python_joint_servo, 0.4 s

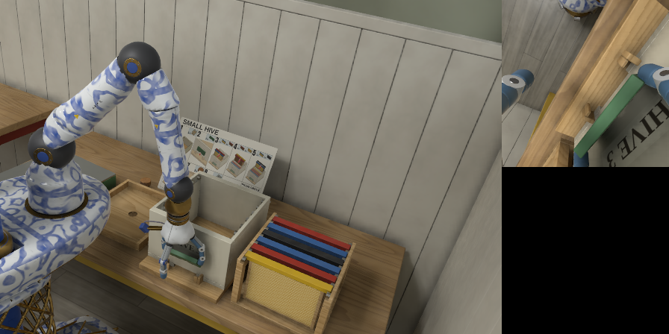R joints 60 35 -6 131 25 14 -97, 211 -308 835, 5 0 -100, 99 13 5, 116, tips 0 -64 148, 60 29 146, -61 29 146. Torso joints 573. Base. Camera -560 -905 1714, 77 41 -49, 53 -84 14
arm.servo_j([1.053, 0.605, -0.107, 2.286, 0.440, 0.252, -1.695])
arm.gripper.move(0.116)
arm.move_thumb(0.000, -0.064, 0.148)
arm.move_index(0.060, 0.029, 0.146)
arm.move_middle(-0.061, 0.029, 0.146)
torso.move(0.573)
base.move(0.000, 0.000, 0.000)

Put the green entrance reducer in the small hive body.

arm.servo_j([1.279, 0.602, 0.081, 2.299, 0.499, 0.229, -1.826])
arm.gripper.move(0.101)
arm.move_index(0.048, 0.027, 0.148)
arm.move_middle(-0.047, 0.027, 0.148)
